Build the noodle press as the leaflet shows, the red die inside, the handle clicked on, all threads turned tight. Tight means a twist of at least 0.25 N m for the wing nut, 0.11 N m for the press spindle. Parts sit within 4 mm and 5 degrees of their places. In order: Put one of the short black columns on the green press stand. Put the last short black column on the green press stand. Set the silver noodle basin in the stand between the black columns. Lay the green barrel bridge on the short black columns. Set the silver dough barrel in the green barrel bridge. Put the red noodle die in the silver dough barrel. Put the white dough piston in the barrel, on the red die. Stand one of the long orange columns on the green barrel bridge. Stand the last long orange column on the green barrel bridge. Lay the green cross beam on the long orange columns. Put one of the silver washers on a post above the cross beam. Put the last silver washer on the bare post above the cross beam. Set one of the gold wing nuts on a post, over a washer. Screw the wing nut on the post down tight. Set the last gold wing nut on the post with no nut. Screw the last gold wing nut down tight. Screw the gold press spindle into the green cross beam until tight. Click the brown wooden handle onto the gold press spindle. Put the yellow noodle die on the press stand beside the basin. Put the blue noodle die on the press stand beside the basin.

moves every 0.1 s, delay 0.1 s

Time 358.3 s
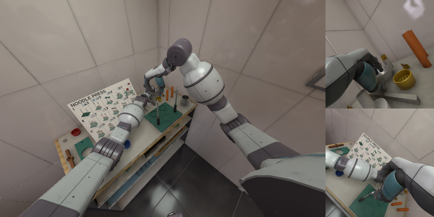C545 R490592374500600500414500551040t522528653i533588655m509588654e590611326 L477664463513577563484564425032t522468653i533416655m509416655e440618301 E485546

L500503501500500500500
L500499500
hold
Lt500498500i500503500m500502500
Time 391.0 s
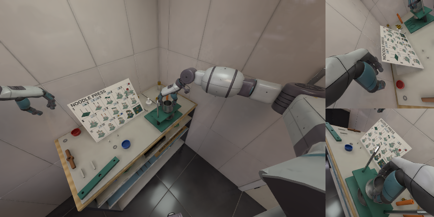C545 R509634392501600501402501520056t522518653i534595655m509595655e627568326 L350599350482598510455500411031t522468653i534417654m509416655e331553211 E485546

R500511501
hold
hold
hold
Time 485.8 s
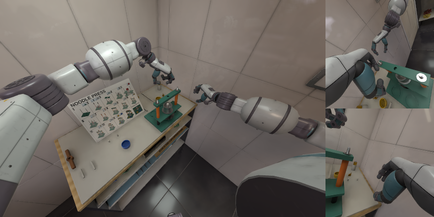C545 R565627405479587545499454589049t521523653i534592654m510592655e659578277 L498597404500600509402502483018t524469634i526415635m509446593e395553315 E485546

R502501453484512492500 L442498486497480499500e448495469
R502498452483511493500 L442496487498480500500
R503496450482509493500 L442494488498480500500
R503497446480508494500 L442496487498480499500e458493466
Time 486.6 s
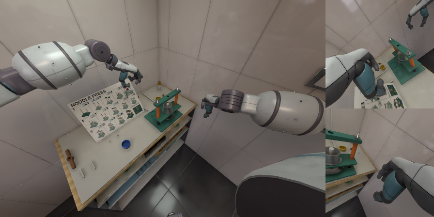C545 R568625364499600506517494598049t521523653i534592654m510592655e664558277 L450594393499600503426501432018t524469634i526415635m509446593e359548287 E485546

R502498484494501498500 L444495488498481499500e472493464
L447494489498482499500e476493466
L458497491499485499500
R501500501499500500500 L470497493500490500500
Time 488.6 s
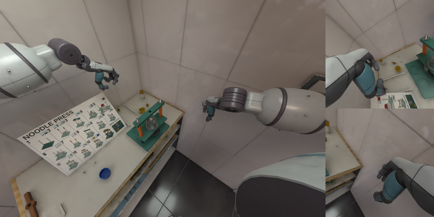C546 R568625360500600500518500598049t521523653i534592654m510592655e664556275 L425592388500600499450499414017t524468634i526415635m509446593e347545270 E485546

hold
hold
hold
hold
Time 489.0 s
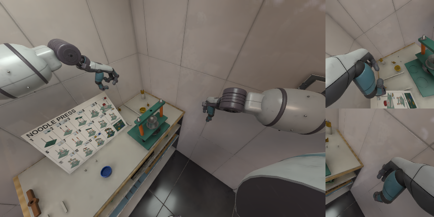C545 R568625360500600501518499598049t521523653i534592654m510592655e665556276 L425592388500600500450500414017t524468634i526415635m509446593e347546271 E485546

hold
hold
hold
hold
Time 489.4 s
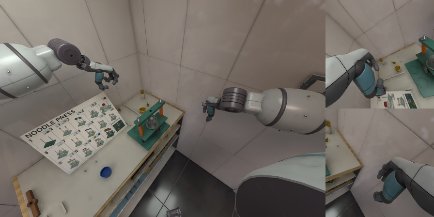C545 R568624360500600501518499598049t521523653i534592654m510592655e665556277 L425591388500600500450500414017t524468634i526415635m509446593e347545271 E485546

L500509506500497502500
L499519512501494505500
L498531519501491508500
L497538524502489510500
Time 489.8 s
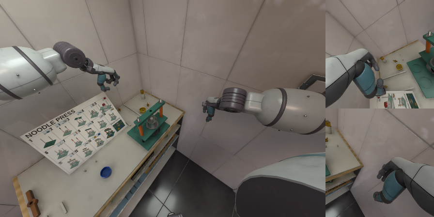C545 R568625360500600501518499598049t521523653i534592654m510592655e665556276 L424598392494600500456498410017t524468634i526415635m509446593e350547274 E485546

L497544527502487512500e519509526
L496548528502486513500e522510529
L495548528502487513500e524512529
L494549526501488513500e526517529
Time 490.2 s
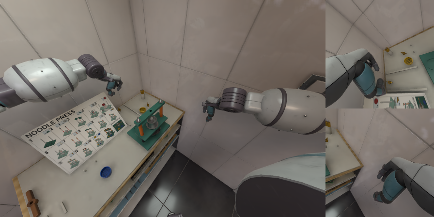C545 R568625360500600501518499598049t521523653i534592654m510592655e664557276 L422617403479598499474494404017t524468634i526415635m509446593e358551286 E485546

L491548525502488513500e527518528
L489549523502488513500e528520526
L487551520502489513500e528522524
L485549518502490513500e529522522
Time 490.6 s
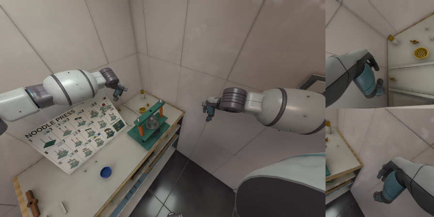C545 R568624360500600501518499598049t521523653i534592654m510592655e665556276 L418637412463593495492492401017t524468634i526415635m509446593e370559296 E485546

L484548515502491512500e528522519
L484544513501492511500e526521516
L486535509501494509500e522518512
L490525507501496507500e516514508
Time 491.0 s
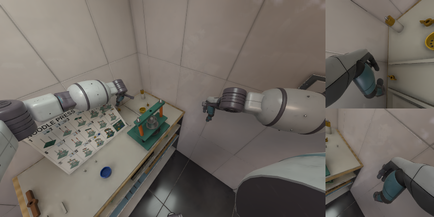C545 R568625360500600500518500598049t521523653i534592654m510592655e664556276 L411655417451587491504492400017t524468634i526415635m509446593e380568303 E485546

L494511504
hold
hold
hold
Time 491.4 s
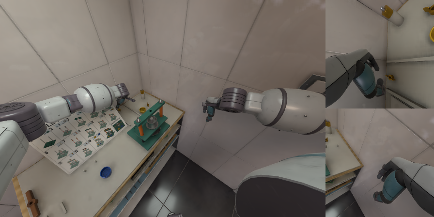C545 R568624360500600501518499598049t521523653i534592654m510592655e665556276 L410657419448585491506493400017t524468634i526415635m509446593e382569304 E485546

L499511500500497500500
L497521501500494500500
L496528502500493500500
L495526502501493501500
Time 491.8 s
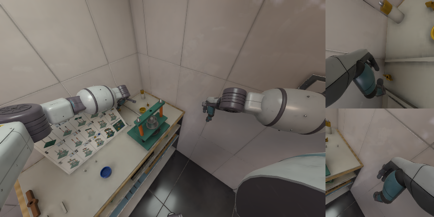C545 R568625360500600501518499598049t521523653i534592654m510592655e665556276 L409665419449585487513493401017t524468634i526415635m509446593e386574305 E485546

L494524500501495501500e511511503
L493521498
L492514498500499500500
L491516497
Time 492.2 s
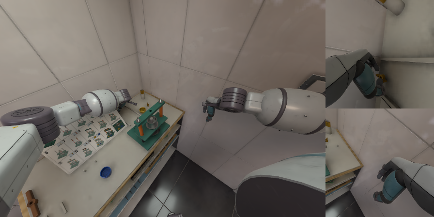C545 R568624360500600501518499598049t521523653i534592654m510592655e664556277 L407671419450585485518493402017t523467631i526415635m509446593e389577307 E485546

L491515498t501501502
L492514499t502502503
Lt503503505
hold
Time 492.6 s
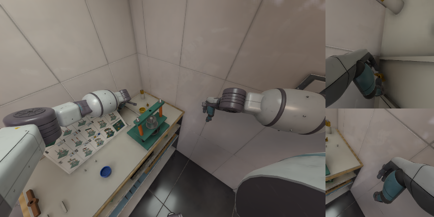C545 R568625360500600501518499598049t521523653i534592654m510592655e664557278 L406672419450585484518492402015t522466630i526415635m509446593e389578307 E485546

Lt504504506
L495507500
L498502500t505505506
L499494500t505506507
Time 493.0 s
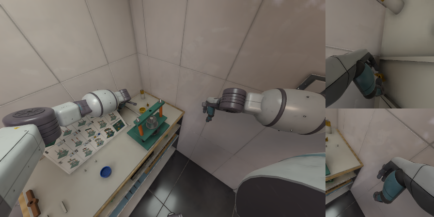C545 R568625360500600500518500598049t521523653i534592654m510592655e664556277 L407671419450585484518492402015t522466631i526415635m509446593e389578306 E485546

L498487498502502500500t505506506
L496484497502505499500t504505505
L493483497502508498500t500500499
L492487496501509497500t497497497e479487488
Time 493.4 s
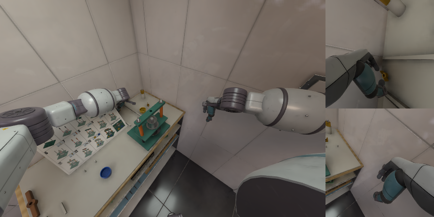C545 R568624360500600501518499598049t521523653i534592654m510592655e665556276 L406665418450586489512494401021t527472637i526415635m509446593e383574303 E485546

L494494496501508497500t497497496
L497498499
hold
hold
